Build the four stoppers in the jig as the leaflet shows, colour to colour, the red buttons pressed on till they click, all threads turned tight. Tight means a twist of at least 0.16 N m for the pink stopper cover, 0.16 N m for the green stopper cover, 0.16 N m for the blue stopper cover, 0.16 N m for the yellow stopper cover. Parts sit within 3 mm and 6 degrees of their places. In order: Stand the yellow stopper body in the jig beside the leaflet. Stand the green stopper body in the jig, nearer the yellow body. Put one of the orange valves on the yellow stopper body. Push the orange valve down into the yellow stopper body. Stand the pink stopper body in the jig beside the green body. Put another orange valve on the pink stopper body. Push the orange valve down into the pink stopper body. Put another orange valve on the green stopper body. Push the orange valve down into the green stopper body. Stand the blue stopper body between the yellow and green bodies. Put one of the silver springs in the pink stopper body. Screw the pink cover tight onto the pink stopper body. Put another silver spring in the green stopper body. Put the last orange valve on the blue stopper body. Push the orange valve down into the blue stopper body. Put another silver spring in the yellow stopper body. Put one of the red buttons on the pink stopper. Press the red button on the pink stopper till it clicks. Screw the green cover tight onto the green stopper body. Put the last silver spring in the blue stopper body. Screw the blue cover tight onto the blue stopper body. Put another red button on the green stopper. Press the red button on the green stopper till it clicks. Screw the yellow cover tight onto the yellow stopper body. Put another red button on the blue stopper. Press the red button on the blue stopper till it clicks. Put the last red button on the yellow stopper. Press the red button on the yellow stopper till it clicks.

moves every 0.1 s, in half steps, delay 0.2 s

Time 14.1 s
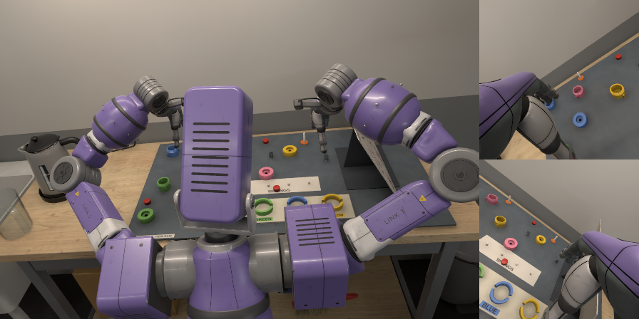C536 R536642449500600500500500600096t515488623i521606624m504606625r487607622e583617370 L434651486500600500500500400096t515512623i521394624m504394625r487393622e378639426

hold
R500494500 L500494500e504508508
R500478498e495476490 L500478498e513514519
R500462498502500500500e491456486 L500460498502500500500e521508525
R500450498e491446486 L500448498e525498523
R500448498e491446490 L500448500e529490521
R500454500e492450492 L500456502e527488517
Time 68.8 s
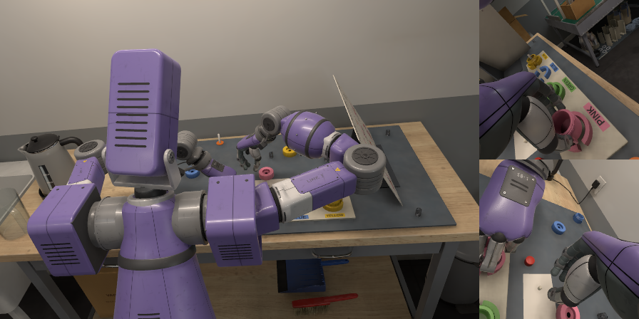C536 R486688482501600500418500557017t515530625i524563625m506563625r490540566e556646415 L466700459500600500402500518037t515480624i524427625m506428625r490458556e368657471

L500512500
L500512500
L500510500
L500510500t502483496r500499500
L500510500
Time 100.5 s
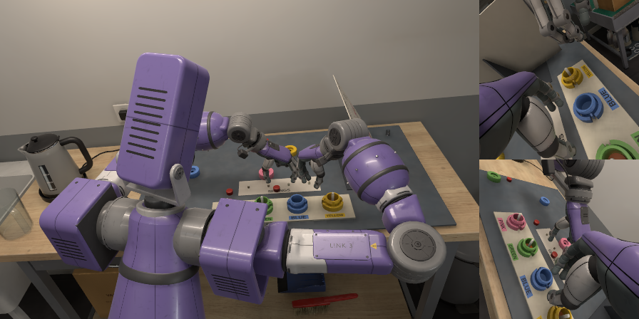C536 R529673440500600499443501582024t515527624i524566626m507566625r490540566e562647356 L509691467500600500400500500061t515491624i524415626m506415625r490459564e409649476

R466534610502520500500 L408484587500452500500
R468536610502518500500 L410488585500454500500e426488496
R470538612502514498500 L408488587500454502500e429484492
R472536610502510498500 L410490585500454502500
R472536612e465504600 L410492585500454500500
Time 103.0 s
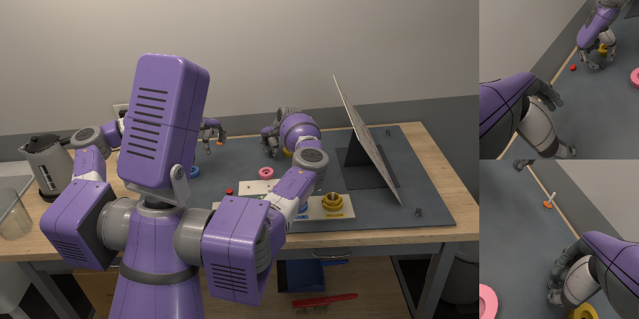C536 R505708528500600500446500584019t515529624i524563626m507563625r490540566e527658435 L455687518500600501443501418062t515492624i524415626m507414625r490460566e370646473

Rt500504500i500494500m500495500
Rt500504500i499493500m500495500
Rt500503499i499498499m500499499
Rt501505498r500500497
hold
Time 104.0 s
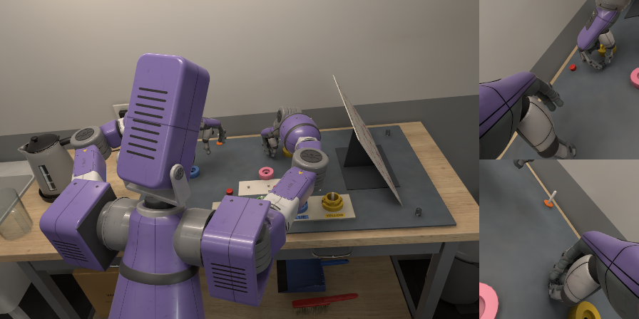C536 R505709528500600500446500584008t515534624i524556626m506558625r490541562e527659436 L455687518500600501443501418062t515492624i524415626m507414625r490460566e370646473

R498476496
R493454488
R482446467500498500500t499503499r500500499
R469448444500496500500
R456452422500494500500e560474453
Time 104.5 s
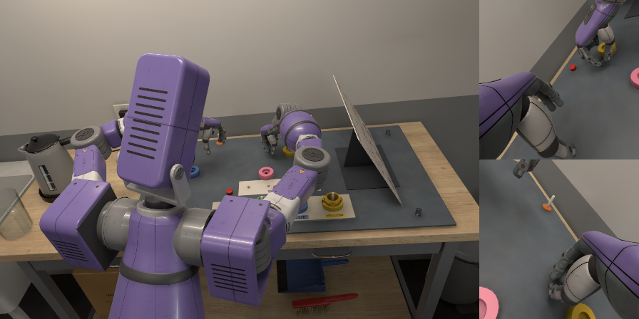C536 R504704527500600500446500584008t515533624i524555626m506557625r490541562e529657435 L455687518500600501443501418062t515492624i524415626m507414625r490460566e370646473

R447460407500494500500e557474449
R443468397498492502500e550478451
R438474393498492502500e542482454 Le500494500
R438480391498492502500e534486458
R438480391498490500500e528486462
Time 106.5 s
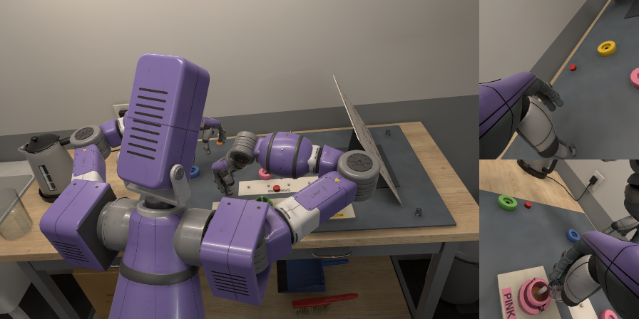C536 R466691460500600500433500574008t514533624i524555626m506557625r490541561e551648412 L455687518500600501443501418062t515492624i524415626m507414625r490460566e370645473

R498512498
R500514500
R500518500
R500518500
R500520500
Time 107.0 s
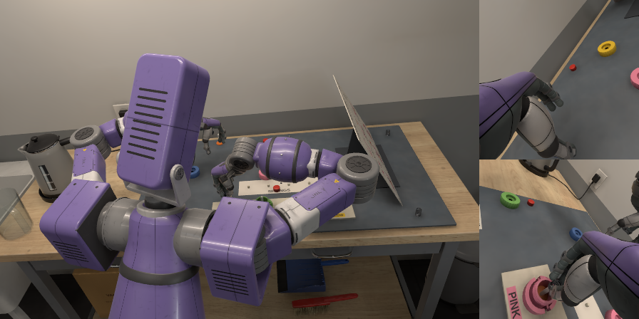C536 R465695459500600500433500574008t514533624i524555626m506557625r490541561e551650412 L455687518500600501443501418062t515492624i524415626m507414625r490460566e369645473

R500520500
R500518500
R500510500
hold
hold
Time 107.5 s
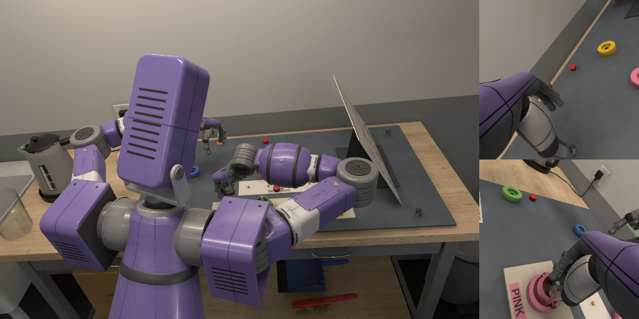C536 R465700459500600500433500574008t514533624i524555626m506557625r490541561e551653412 L455687518500600501443501418062t515492624i524415626m507414625r490460566e369645473

Rt500502500i500499500m500499500
Rt499500500i500499500m500499500
R500498500t500499500i500501500m500501500
Rt500498500i500502500m500502500
Rt500498500i500503500m500503500
Rt500497500i500503500m500503500
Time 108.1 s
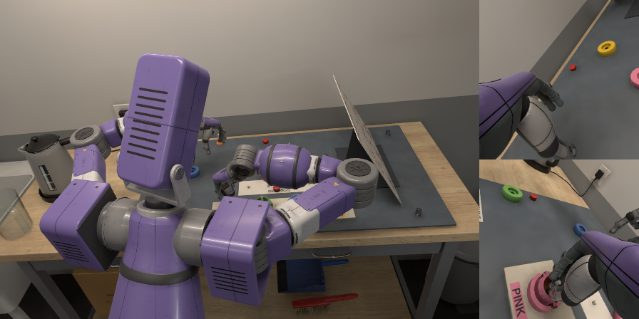C536 R465700459500600500433500574009t514532624i524555626m506558625r490541561e551653412 L455687518500600501443501418062t515492624i524415626m507414625r490460566e369645473

Rt501497500i500508500m500505500r500499502
R500496502t501499500r500499503
R502478500r500499504
R506458502500504500500t500499500i500503500m500502500r500500503e504470496
R525456515500514500500m500502500e507468488
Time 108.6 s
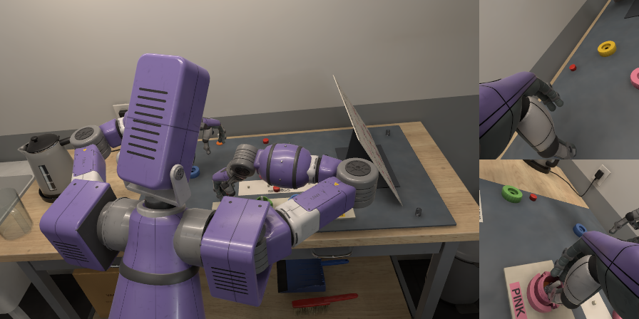C536 R465700459500600500433500574019t514529624i524563626m506564625r490540563e551653412 L455687518500600501443501418062t515492624i524415626m507414625r490460566e369645473

R550464531500526500500
R574476544500538500500
R587488552500546500500
R593496555500552500500
R595502557500554500500 L504500500
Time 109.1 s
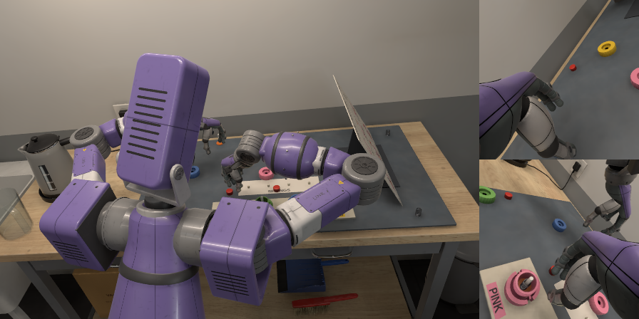C536 R475690465500600500447500585023t514528624i524566626m506566625r490540566e554647407 L455687518500600501443501418062t515492624i524415626m507414625r490460566e369645473

R595504559500554500500e505494488 L518498493
R595506559500554498500 L535498486
R595508557502554498500 L553504479
R597512557502556498500t501501500i500498500 L567512477
R595510557500554498500i500499500m500499500 L579518472500498500500
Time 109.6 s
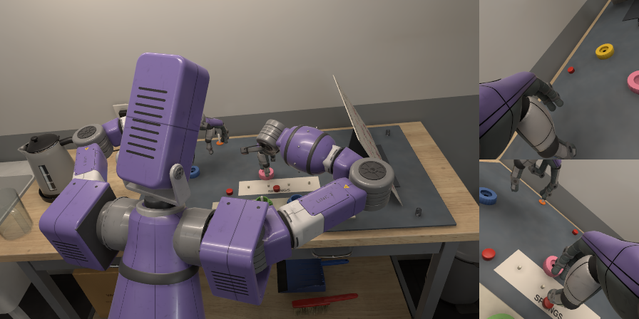C536 R501690481500600500494500600023t514528624i524566626m506566625r490540566e556647403 L459687517500600501443501418062t515492624i524415626m507414625r490460566e372644474

R595512557500554500500 L588524467e581506512
R595514557502554500500e485500529 L594530463e587506508
R595514557502554498500 L592532463500498500500e584508502
R597512561500554498500 L584534466
R593518559500552498500 L569538472
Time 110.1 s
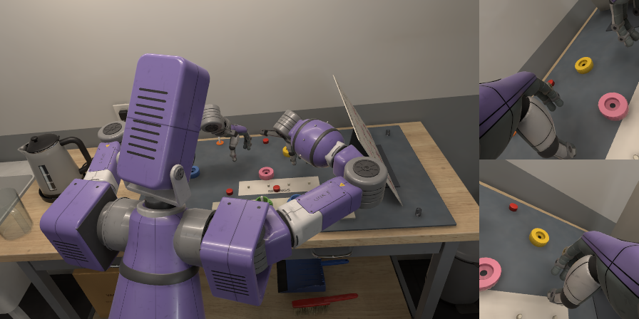C536 R527694496499600500544501590021t515529624i524565626m506565625r490540566e554648407 L480693509500600500444500417062t515492624i524415626m507414625r490460566e391646477

R581520552502546498500 L547536484
R568522545502540498500t500498500i500501499m500501500 L528532491
R552526533500530498500 L512520495
R533524522502518498500i500501500
R517516513502508498500
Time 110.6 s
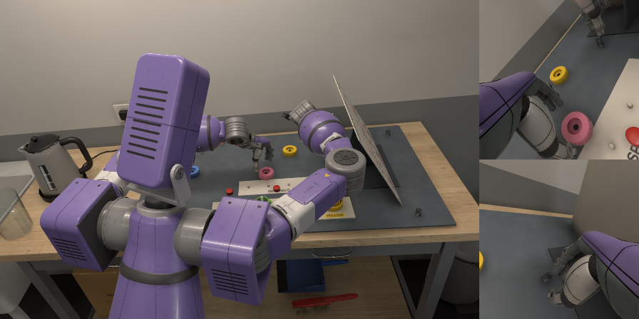C536 R549698509499600500577501563021t515529624i524565626m506565625r490540566e545650420 L497701503500600500444500417062t515492624i524415626m507414625r490460566e407651476

R504506504
hold
hold
hold
hold
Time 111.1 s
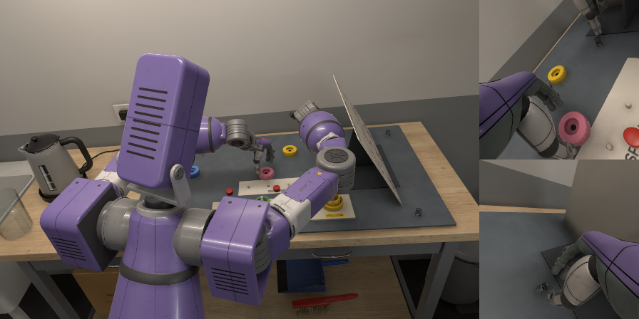C536 R556702513500600500584500553024t515527624i524566625m506566625r490540566e542652424 L497703502500600500444500417062t515492624i524415626m507414625r490460566e407652476

L506508496
L510516491
L508528494
L502532500t500496500i500502500m500503500
L500526500t500491500i500508500m500508500
L500516500t500489500i500511500m500512500
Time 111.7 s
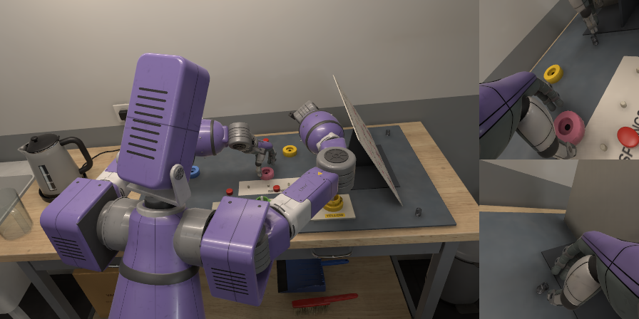C536 R556702513500600500584500554024t515527624i524566625m506566625r490540566e542652424 L499706501500600500444500417062t515492624i524415626m507414625r490460566e409653476

L500506500t500495500i500502500m500502500
Lt501489499i500503499m500503499r500500497
Lt501481497i499505499m500506498
Li499508499m499509498r500500497
Lt501482497i499510499m499511498r500500497
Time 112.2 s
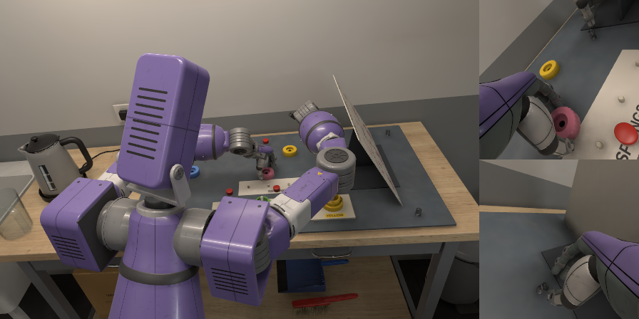C536 R556702513500600500584500554024t515527624i524566625m506566625r490540566e542652424 L499710501500600500444500417049t515485624i524421626m507421626r490460566e409656475

hold
L498498500r500500497
L494484494500494500500r500499497e498482502
L487468485500486500500
L474464471500474500500r500499497
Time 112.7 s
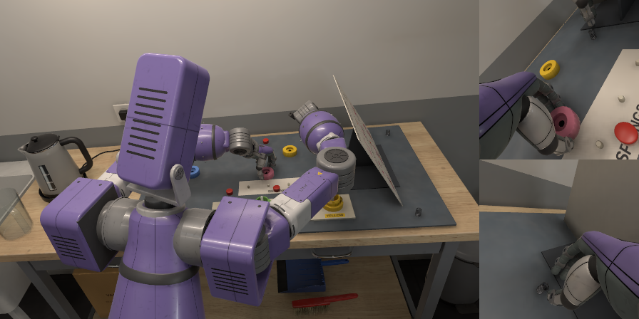C536 R556702513500600500584500554024t515527624i524566625m506566625r490540566e542652424 L498710501500600500444500417046t515483624i524422625m506422625r490460560e409656476

L462468456500460500500
L449472443498448500500
L442472433498442500500m501510498r500499499e502480500
L438470425500440502500e512476497
L438470419500440502500e522458493
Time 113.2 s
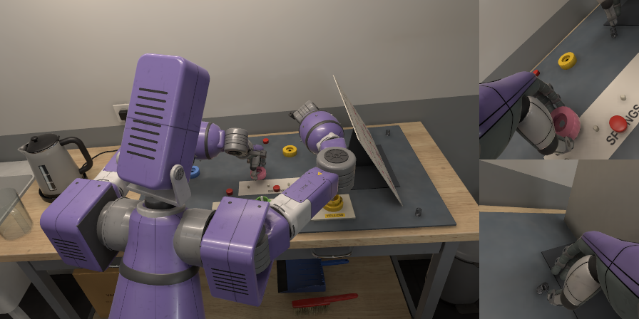C536 R556702513500600500584500554024t515527624i524566625m506566625r490540566e542652424 L490702492501600500471500404046t515483624i524422625m506422625r490458556e407650476

L440468417498440502500e525436489
L438470417498440502500e525424485
Re500498500 L442474423498446502500e523428481
L453480434498456502500e519438481
R498500502 L461484446498464502500e515446481
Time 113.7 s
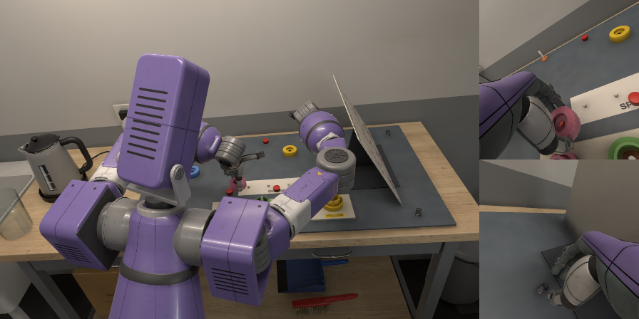C536 R556702513500600500584500554024t515527624i524566625m506566625r490540566e542652424 L473693470501600501527500404046t515483624i524422625m507422625r490457556e411637474

L472486459498474502500e513454481
L485494479498486502500e507476490
L496498492
hold
hold
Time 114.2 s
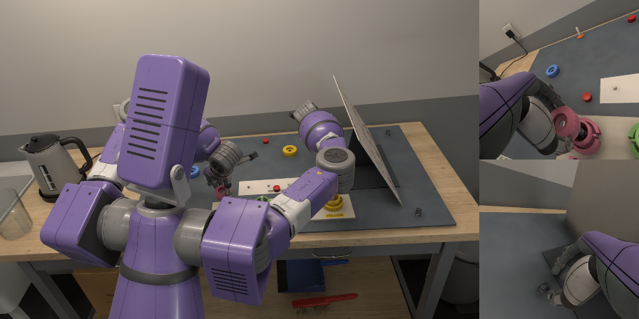C536 R555701514500600500584500554024t515527624i524566625m506566625r490540566e542652424 L464689458501600501553500415046t515483624i524422625m507422625r490457556e414624470

hold
L502504500
L504510502e506494496
L504512502e506494496
L502510502e504498498
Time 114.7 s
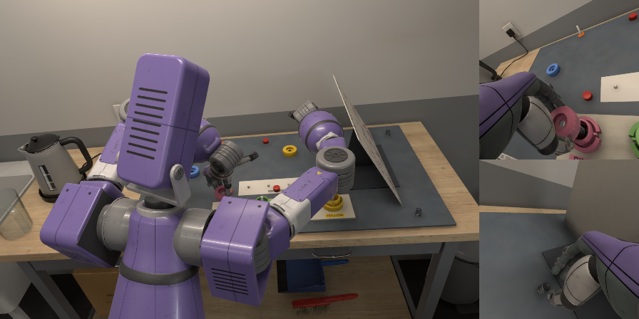C536 R555702514500600500584500554024t515527624i524566625m506566625r490540566e542652424 L464690458500600500553500415046t515483624i524422625m507422625r490457556e414625470

L504510502e504496498
L504510504t502481497e504496498
L502510502e506494496
L502512502e506494496
L504510502e504496498
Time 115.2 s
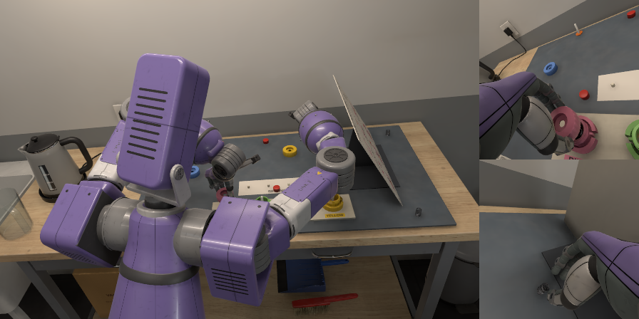C536 R556701514500600500584500554024t515527624i524566625m506566625r490540566e542652424 L465693459500600500553500415046t515483624i524422625m507422625r490457556e415623469

L504510502e506500498
L502510502e504498498
L500510502e506496496
L500512500e508498496
L500512500e508498496
